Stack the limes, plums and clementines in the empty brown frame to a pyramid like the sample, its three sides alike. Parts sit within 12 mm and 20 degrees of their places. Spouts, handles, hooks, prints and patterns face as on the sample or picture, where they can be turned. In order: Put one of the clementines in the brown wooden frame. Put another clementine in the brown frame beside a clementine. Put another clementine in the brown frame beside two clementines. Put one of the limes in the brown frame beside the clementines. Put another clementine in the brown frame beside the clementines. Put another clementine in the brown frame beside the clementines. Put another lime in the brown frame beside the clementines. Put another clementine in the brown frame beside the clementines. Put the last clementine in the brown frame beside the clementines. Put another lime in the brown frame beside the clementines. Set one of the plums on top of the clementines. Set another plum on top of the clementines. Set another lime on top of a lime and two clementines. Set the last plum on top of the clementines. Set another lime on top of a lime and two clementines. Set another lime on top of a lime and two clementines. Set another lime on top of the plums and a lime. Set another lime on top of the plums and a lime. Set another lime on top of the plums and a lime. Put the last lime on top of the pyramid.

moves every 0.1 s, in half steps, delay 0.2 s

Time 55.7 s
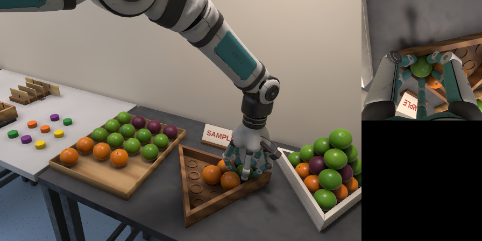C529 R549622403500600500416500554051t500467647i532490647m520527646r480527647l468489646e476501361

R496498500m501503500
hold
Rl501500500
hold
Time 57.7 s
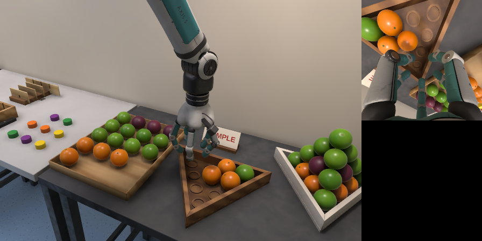C529 R506611410500600500416500554056t500464647i535489647m521529647r479529647l465489646e458468369

R391498518500502500500
R391500518
R391502518
R391506518500500502500
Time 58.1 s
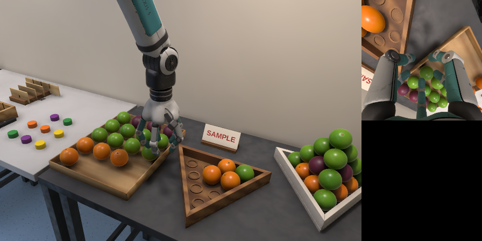C529 R482611415501600500417501555056t500464647i535489647m521529647r479529647l465489646e447461374

R395510516
R410514513
R432516511
R458516506
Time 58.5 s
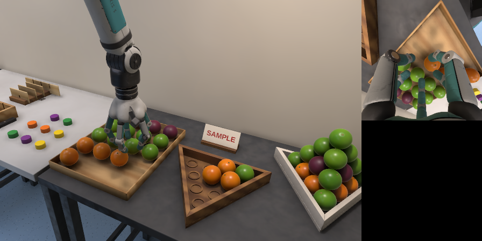C529 R460613418501600500417501555056t500464647i535489647m521529647r479529647l465489646e437459380

R480514501
R494508498
R498502498
hold
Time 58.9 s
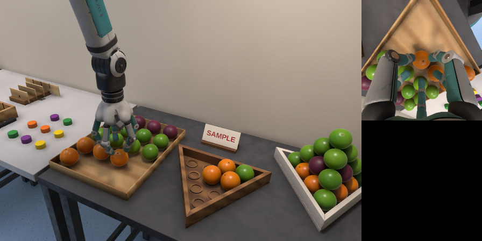C529 R455616419500600500417500555056t500464647i535489647m521529647r479529647l465489646e434460383

hold
R500498496500502500500
hold
R500508498
R502524498
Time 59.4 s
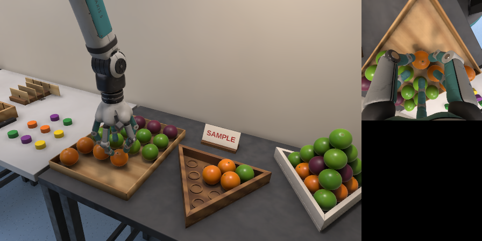C529 R454616419500600500417500556056t500464647i535489647m521529647r479529647l465489646e434460383

R502534498
R502532496
R500524496t500504500i496502500m498497500r503497500l503501500
R500516498t500507500i493503500m496494500r505494500l506502500
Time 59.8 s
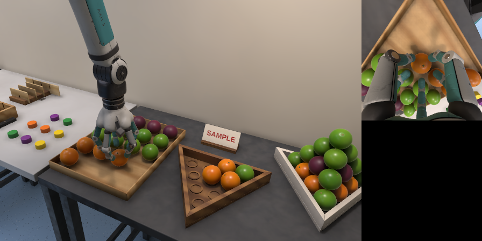C529 R455623419500600500417500556056t500464647i535489647m521529647r479529647l465489646e436465386

R500508498t500510500i490503500m494492500r506492500l509503500
Rt500499500i489503500m494491500l511503500
R498502496t500503498i495501497m498497498r503495497l503501498
Rt500507496i490503494m494492495r506490494l508502495
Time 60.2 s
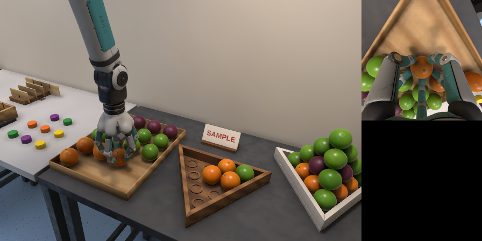C529 R455625419500600500417500556047t500468648i530491649m518525648r482526648l470490648e436467386

Rt500512495i485505491m491489492r510487492l514505492
Rt500512496r510486493
Rm492489494l514505494
hold
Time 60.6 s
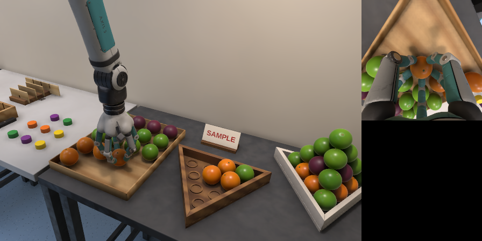C529 R455625419500600500417500556044t500469646i529491646m517524646r482525646l470490646e436467387

hold
R498494496
R500486496
R504470496
R510456492500498500500
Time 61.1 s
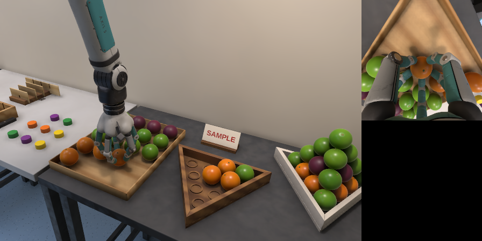C529 R455624419500600500417500556044t500470646i529491646m517524646r482525646l470490646e436466386

R527440485502494500500
R545434476500492500500
R565440468500490500500
R579454459500486500500
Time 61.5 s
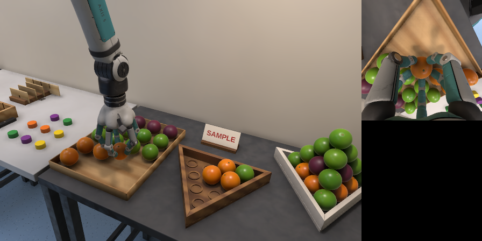C529 R459614418500600500416500553044t500470646i529491646m517524646r482525646l470490646e437458379

R588470455500484500500
R590482455500484500500
R592492455500482500500
R592496455500482500500
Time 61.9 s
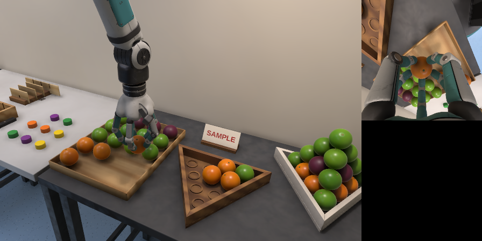C529 R476606409500600500410500545044t500470646i529491646m517524646r482525646l470490646e445455370

R592500453498484498500
R592504455500484498500
R592506455500484500500
R592508455500484500500i485503494m493489495r509486493l515505494
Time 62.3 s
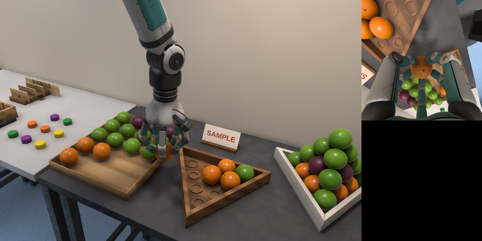C529 R496606400500600500406500533044t500470646i529491646m517524646r482525646l470490646e455458364

R590512455500484498500
R584516457500484498500
R569518463500486498500
R551520472500490498500
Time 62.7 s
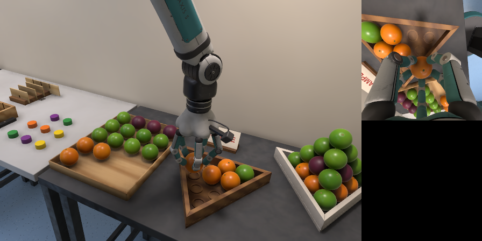C529 R516609391500600500402499521044t500470646i529491646m517524646r482525646l470491646e465466358

R529518485
R512514494
R502506498
hold
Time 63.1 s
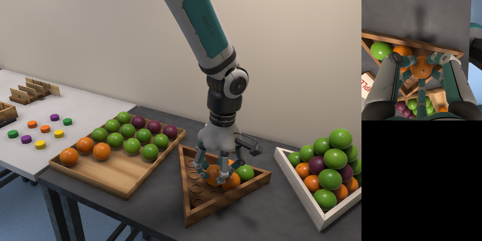C529 R526613387500600500401500515044t500470646i529491646m517524646r482525646l470491646e469471356

hold
R498516498500498500500
R498534498
R500536498
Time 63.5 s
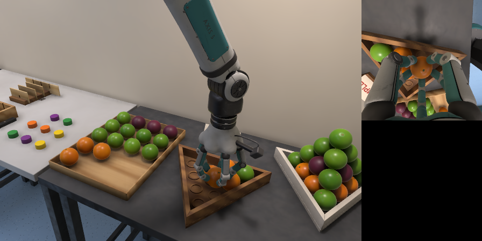C529 R526614387500600500401500515044t500470646i529491646m517524646r482525646l470491646e470473356

R500528500t500508496i488503495m494492496r506489495l511503495
R498518498t500503499i496501499m498497499r502496499l504501499
R498510498t500499500i501500500m500501500r500501500l499500500
hold
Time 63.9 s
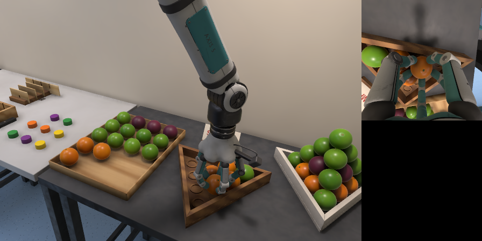C529 R526622387500600500401500514044t500469646i529491646m517524646r482525646l470490646e471478358

Rm500501500r500501500l499500500
Rt500499500i501499500m501500500
Rt500498500i502499500m501501500r499501500l497500500
hold
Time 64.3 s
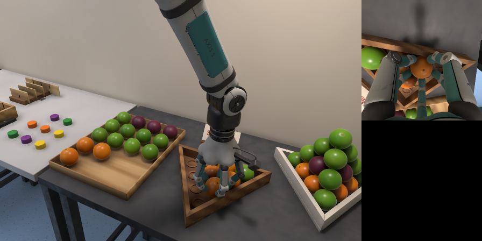C529 R526622387500600500401500514048t500468647i530490647m518525647r481527647l469489646e472478358

Rl497500500
Rl497500500
Rl497500500
R498494498
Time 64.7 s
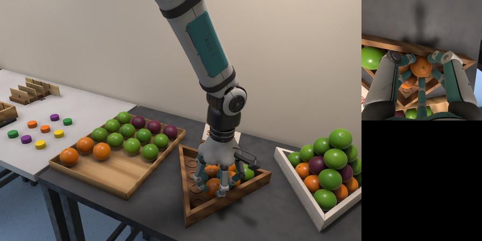C529 R526622387500600500401500514051t500466647i532489647m519526647r481528647l467489646e472478358

R498482498
R494470500t500498500i502499500m501502500r499502500l497500501
R480462505500502500500m502502500l499500501
R456460510500506500500m502502500r498502500l501500501
